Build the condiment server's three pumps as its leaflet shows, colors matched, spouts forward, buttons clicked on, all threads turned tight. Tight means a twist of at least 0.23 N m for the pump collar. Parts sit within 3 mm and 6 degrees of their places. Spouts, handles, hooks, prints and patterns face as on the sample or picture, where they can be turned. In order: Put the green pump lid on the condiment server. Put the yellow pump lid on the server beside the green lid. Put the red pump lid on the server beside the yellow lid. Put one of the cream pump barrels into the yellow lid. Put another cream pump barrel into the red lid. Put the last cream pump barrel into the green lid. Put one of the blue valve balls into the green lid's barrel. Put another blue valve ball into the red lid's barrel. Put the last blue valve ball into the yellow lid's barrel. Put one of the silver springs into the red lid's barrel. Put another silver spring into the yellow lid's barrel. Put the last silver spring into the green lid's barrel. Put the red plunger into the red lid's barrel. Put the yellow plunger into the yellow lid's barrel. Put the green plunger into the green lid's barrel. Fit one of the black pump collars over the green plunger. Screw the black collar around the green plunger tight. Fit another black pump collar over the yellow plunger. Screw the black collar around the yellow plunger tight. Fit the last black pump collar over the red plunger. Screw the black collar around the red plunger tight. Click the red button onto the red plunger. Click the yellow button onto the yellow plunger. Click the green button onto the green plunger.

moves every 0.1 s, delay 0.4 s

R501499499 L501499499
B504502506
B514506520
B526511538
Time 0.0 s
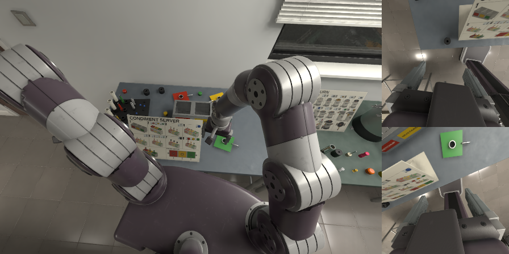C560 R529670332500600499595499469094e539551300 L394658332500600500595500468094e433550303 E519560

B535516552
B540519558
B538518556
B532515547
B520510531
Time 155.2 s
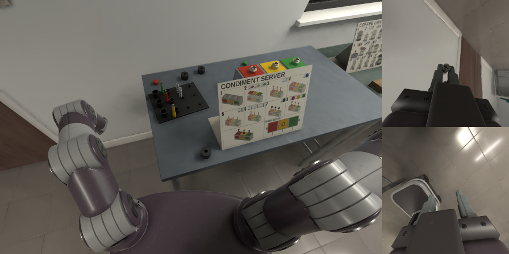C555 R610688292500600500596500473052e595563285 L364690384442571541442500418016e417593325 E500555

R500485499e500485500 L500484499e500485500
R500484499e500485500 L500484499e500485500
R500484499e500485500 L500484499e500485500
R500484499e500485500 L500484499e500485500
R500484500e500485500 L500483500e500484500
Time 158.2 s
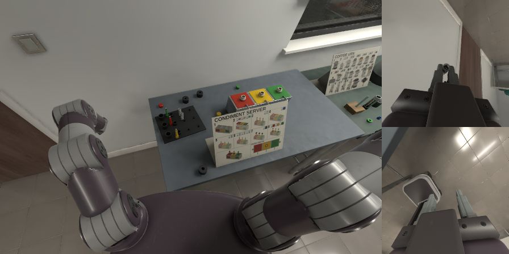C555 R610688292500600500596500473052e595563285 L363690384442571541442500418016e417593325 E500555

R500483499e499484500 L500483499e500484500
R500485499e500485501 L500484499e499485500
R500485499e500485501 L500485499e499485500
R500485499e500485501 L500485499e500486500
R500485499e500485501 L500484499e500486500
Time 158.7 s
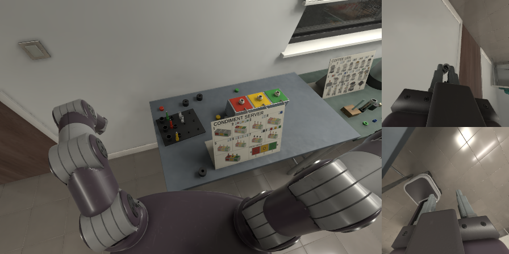C555 R610688292500600500596500473052e595563285 L363690384442571541442500418016e417593325 E500555

R500484499e500485500 L500483499e500485500
R500485499e500485501 L500485499e499485500
R500484499e500485501 L500484499e499485500
R500484499e499484501 L500483499e500484500
R500484499e499485500 L500484499e500485500
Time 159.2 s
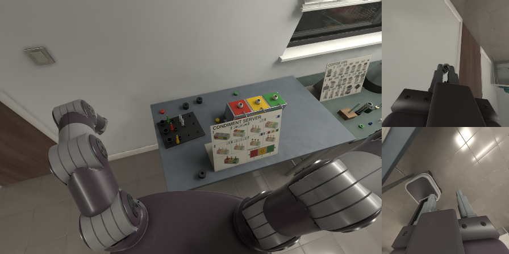C555 R610688292500600500596500473052e595563285 L363690384442571541442500418016e417593325 E500555

R500486499e500486501 L500486499e500487500
R500485499e500486501 L500485499e500486500
R500486499e500486501 L500485499e500486500
R500489499e501488501 L500488499e499489500
R500492499e502492502 L500492499e499492501
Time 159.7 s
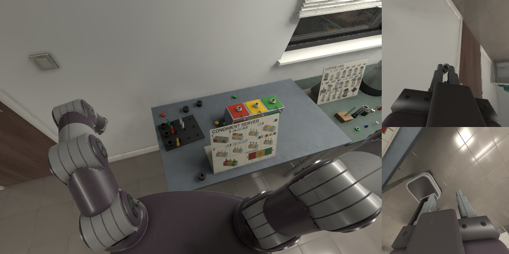C555 R610688292500600500596500473052e595563285 L363690384442571541442500418016e417593325 E500555

R500495499e502495502 L500495499e499495501
Re500499501
Re500499500 Le500500499
hold
hold
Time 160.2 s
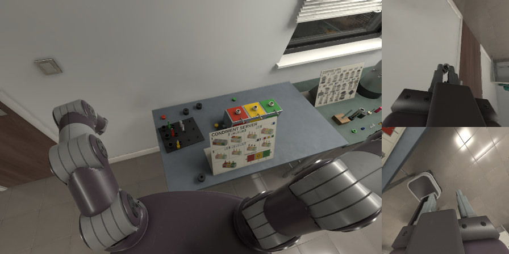C555 R610689292500600500596500473052e596564285 L363691384442571541442500418016e417594325 E500555

hold
B500497502
B501489507
B503476514
B505463522
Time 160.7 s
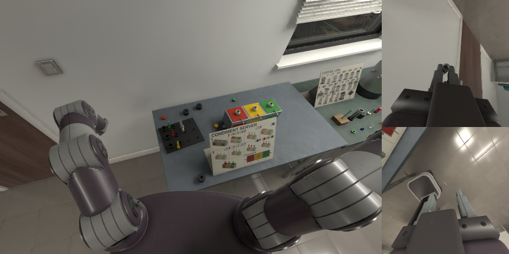C555 R610690292500600500596500473052e596564285 L363692383442571541442500418016e417594325 E500555

B507453529
L505496500 B508445534
B509439537
R499499500 B509436539
B509437539
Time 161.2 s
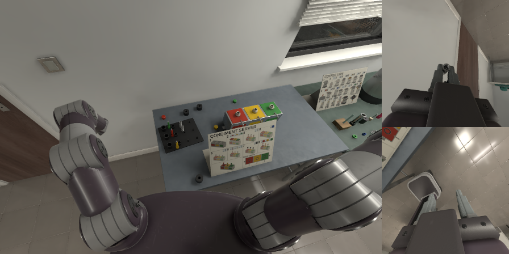C555 R612689292500600500596500473052e599564286 L365692384443571541442500418016e420594325 E500555

B509439538
B509444534
B507452529
B505461524
B504473517
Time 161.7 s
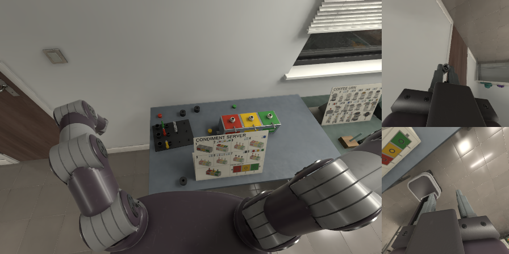C555 R610690292500600500596500473052e596564286 L363692384442571541442500418016e417594325 E500555

B502486509
B502494503
B506492500
B512484499
B518475499
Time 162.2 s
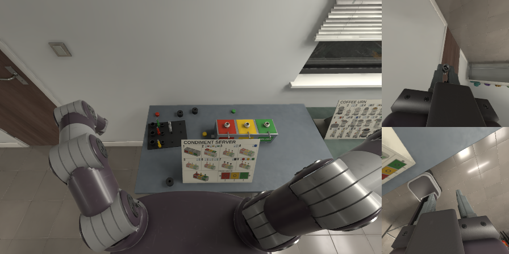C555 R609690292499600500596501473052e594564285 L362691383442570541442499418016e415594325 E500555

B525467500
B530459500
B534454500
B538450499
B540447499
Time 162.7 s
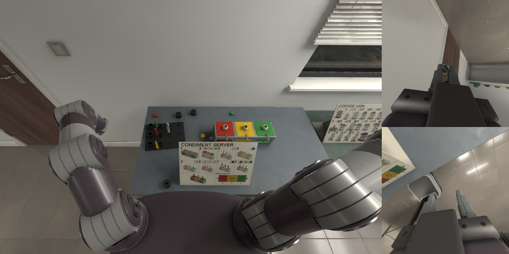C555 R611689293500600500596500473052e599564287 L365692384443571541442500418016e420594326 E500555

B540446500
B540446500
B540447499
B538450499
B534454500
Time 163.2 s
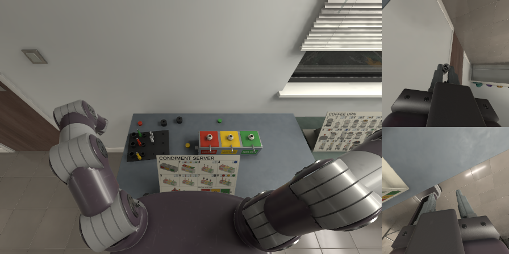C555 R610690292500600500596500473052e600564288 L364692384442571541442500418016e420594328 E500555

B529460500
B524467500
B519475500
B513483500
B506492500
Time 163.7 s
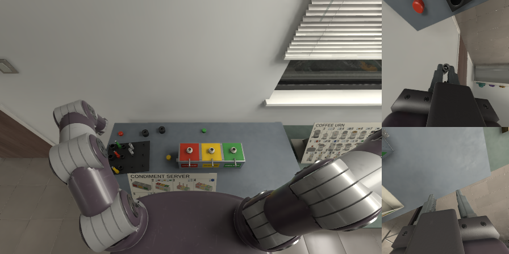C555 R610690292499600500596501473052e598564286 L363691383442571541442499418016e418594326 E500555

hold
hold
hold
hold
hold
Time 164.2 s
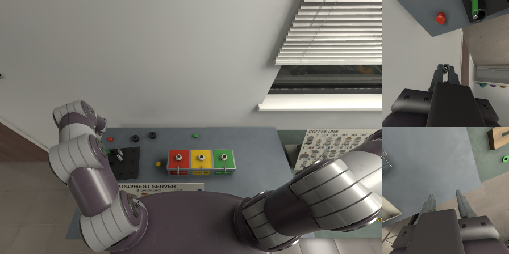C555 R609690291499600500596501473052e595564284 L363691383442571540442499418016e415594324 E500555

L503499500498503501500
L504499500497506503500
L507498501494512506500
L511498502490517509500
L515498503488521511500
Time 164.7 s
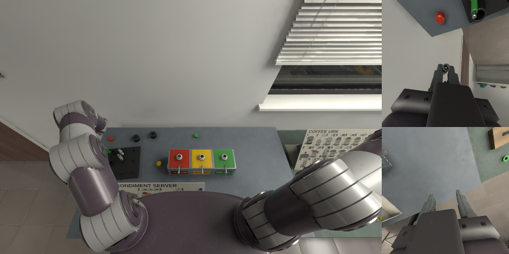C555 R610690292500600500596500473052e596564285 L363692384442571541442500418016e417594325 E500555

L517498505487524512500
L518498505486525512500
L518498505487525513500
L519498504488525513500
L519497504488525513500
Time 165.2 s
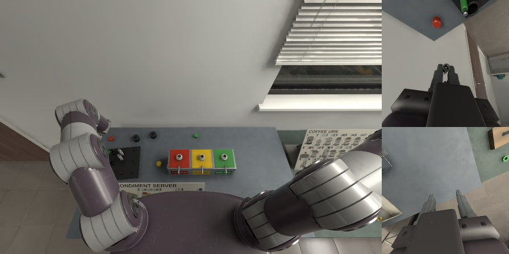C555 R610690292500600500596500473052e596564285 L368691385444569545425480436016e419593326 E500555

L520497504488525513500
L521498504489525513500
L522498504490525513500
L522498504490525513500
L523498503490526514500
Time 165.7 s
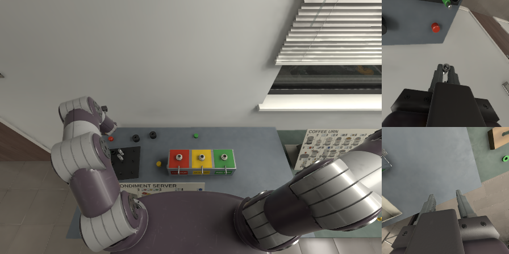C555 R610690292500600500596500473052e596564285 L378690388449568553415450484016e423591326 E500555

L524498502491526513500
L525498501492526513500
L525498501492525513500
L525497501493525513500
L526498499493526513500
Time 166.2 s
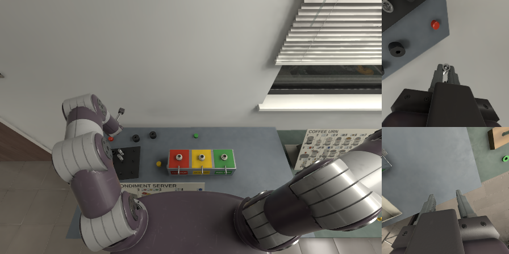C555 R610690292500600500596500473052e596564285 L390690390459568561435431532016e426588326 E500555

L527499498494526513500
L527498498495526513500
L528498497495526513500
L529498496495526513500
L529498495496526512500
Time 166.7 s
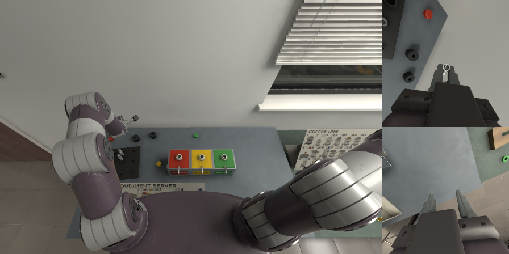C555 R610690292500600500596500473052e596564285 L404689391472568567477427565016e430586326 E500555

L530498494497527512500
L530498492498527512500
L530499491498526512500
L530499490499526512500
L530499489500527511500
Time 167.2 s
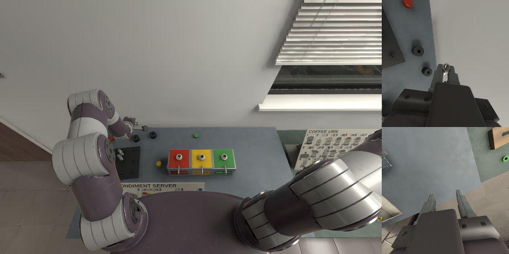C555 R610690292500600500596500473052e596564285 L419688390488570570528434570016e433583325 E500555

L530498488500527511500
L530499486500527511500
L530499484501527510500
L530499483502527509500
L530499481503528509500
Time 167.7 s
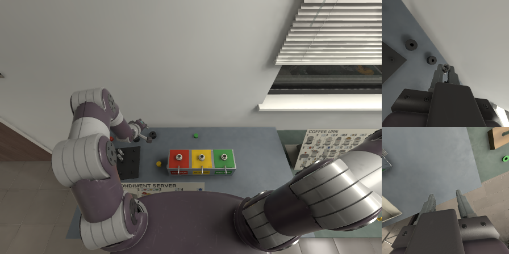C555 R610690292500600500596500473052e596564285 L436688385507571570572448546016e437581325 E500555

L530499481504527508500
L529500479504527508500
L529500477504528507500
L528499476505528506500
L528500475505528506500
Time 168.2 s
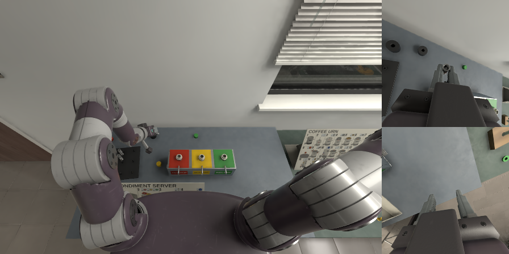C555 R610690292500600500596500473052e596564285 L451688378524573564593463507016e440579323 E500555

L527500473506527505500
L526500471506527505500
L525499470507527504500
L523499471507527503500
L521500472507525502500
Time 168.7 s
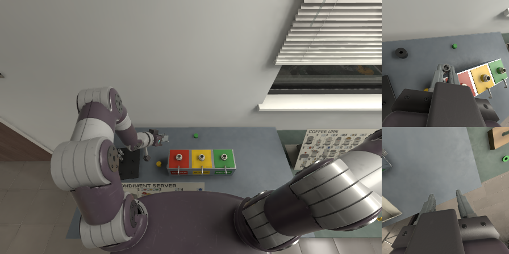C555 R610690292500600500596500473052e596564285 L467688367543573553588479457016e443578323 E500555

L518500475506521501500
L512499482505515500500
L507499489503509499500
L503500494501504499500
hold
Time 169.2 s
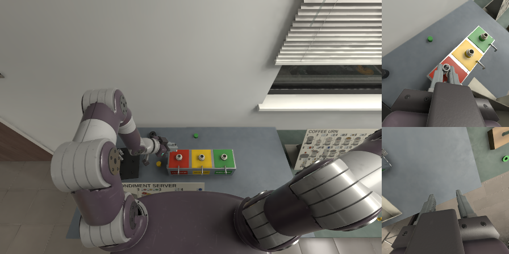C555 R610690292500600500596500473052e596564286 L481688351560572534554495416016e446578322 E500555

hold
L499499500
hold
L498501500
L496503501
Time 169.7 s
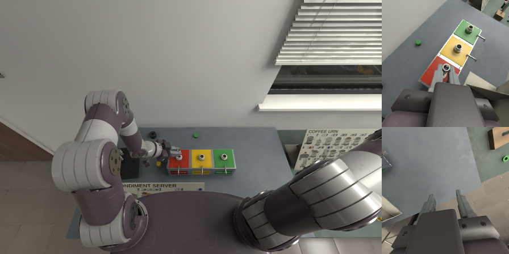C555 R610690292500600500596500473052e596564286 L486688345566570528540499408016e447579322 E500555

L496504501
L498504500
L499505499
L499505499
L499505499
L499505499
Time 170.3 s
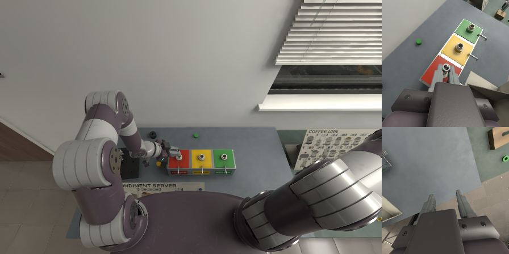C555 R610690292500600500596500473052e596564285 L485690346566570528540499408016e446580322 E500555

L499505499
L499499499
hold
hold
hold
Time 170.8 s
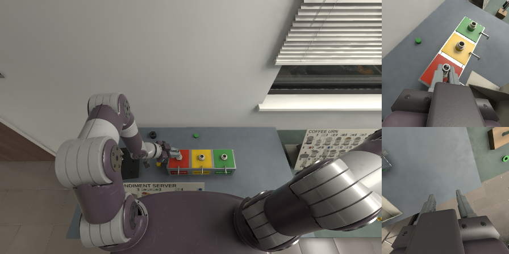C555 R610690292500600500596500473052e596564286 L485693346566570528540499408016e446583324 E500555

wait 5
L499501499
L499503499
L499505499
L499506498
L499505499
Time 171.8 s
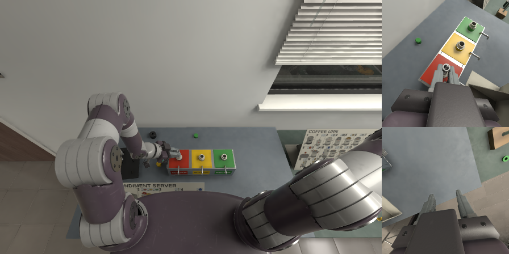C555 R610690292500600500596500473052e596564285 L485693346566570528540499408016e446583323 E500555

L499505499
L499505499
L499505499
L499505499
L499505499500500500515
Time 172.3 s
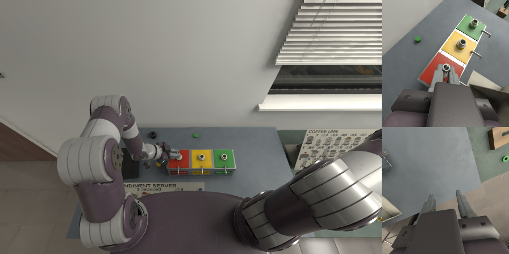C555 R610690292500600500596500473052e596564285 L485696346566570528540499408016e446586324 E500555

L499503499
hold
hold
hold
hold
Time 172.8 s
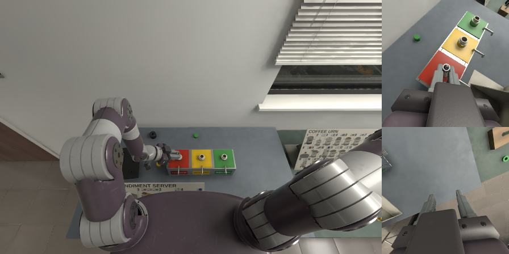C555 R610690292500600500596500473052e596564285 L484699346566570528540499408029e446589325 E500555

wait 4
L499495498
L499489498
L499480499
L500475499
L500478499
L500485499
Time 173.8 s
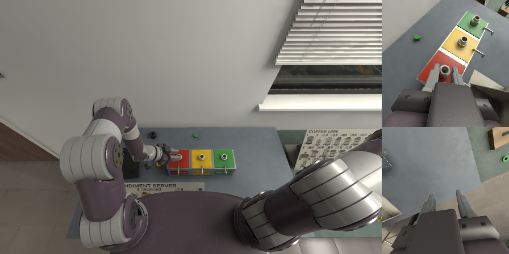C555 R610690292500600500596500473052e596564285 L484698345566570528540499408031e446589325 E500555

L499492500
hold
hold
hold
L497501501500499501500
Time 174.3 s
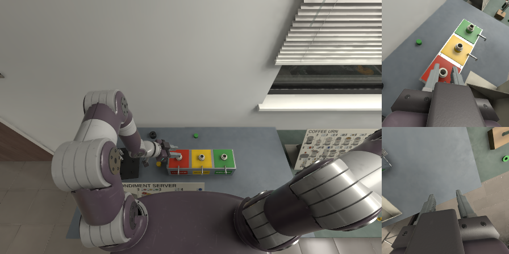C555 R610690292500600500596500473052e596564286 L484688346565570528540499408031e446579322 E500555

L486505511501495505500
L464512528501488511500
L437518543500479518500
L409520549497469523500e481502503
L387517542493462525500e476501504
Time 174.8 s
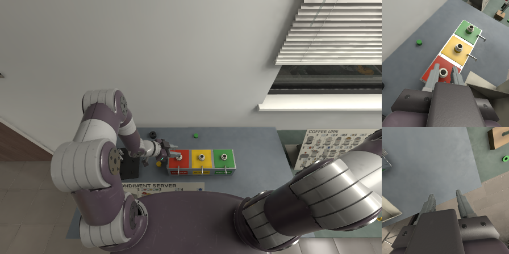C555 R610690292500600500596500473052e596564285 L484688346565571528540499409031e446578322 E500555

L377513525487456524500e474501502
L379507504482452519500e472502500
L398501484479452510500e472502497
L421496474479455501500e472504495
L446493473482460494500e475505492
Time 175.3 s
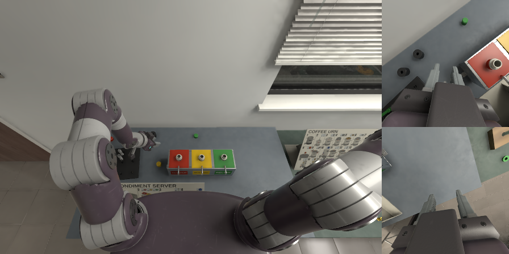C555 R610690292500600500596500473052e596564286 L453696364531585543568512428031e437580323 E500555

L468492478486467490500e479505494
L484493484490475489500
L494494491495484491500
L499496496498493496500
L500498498499498499500
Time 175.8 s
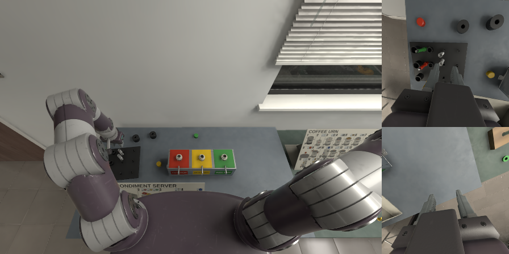C555 R610690292500600500596500473052e596564285 L399698360489599511599511501031e422581322 E500555

hold
hold
hold
L500504499
L500510499
